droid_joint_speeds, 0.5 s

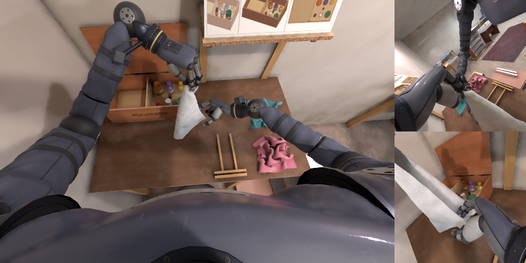R joints 15 40 -45 98 92 -35 11, 432 -54 185, -33 78 -53, 94 33 -8, 40, tips 15 19 125, 24 74 125, 6 74 125, -10 41 66, -21 39 59. L joints 47 13 -36 91 97 -96 -57, 436 -27 392, -18 -33 -93, 44 81 -38, 0, tips 14 -37 122, 23 -45 124, 6 -44 124, -10 -43 56, -22 -42 51. Torso joints 893. Base. Head -6 66. Camera 110 -6 781, 41 -4 -91, -10 -100 0

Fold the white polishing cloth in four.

[0.00, 0.00, 0.00, 0.00, 0.00, 0.00, 0.00, 0.81, 0.000, 0.018, 0.000, 0.000, -0.016, 0.000, 0.000, -0.016, 0.000, 0.000, 0.000, 0.000, 0.000, 0.000, 0.000, 0.00, 0.00, 0.00, 0.00, 0.00, 0.00, 0.00, 1.00, 0.000, 0.000, 0.000, 0.000, 0.000, 0.000, 0.000, 0.000, 0.000, 0.000, 0.000, 0.000, 0.000, 0.000, 0.000, 0.000, 0.000, 0.000, 0.000, 0.00, 0.00]
